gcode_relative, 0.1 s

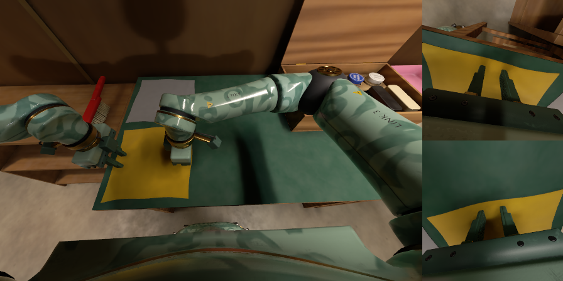R 390 74 774, -1 10 -99, -100 0 1, 29. L 392 282 774, -1 -9 -100, 100 -1 -1, 29. Base. Head -3 60. Camera 206 -3 1197, 50 -2 -87, -5 -100 0

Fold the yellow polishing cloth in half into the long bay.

T1 G91 G1 X-1.5 Y0.1 Z-0.1 A0.0 B0.0 C0.0 S23.4
T2 G91 G1 X0.0 Y0.0 Z0.0 A0.0 B0.0 C0.0 S22.7
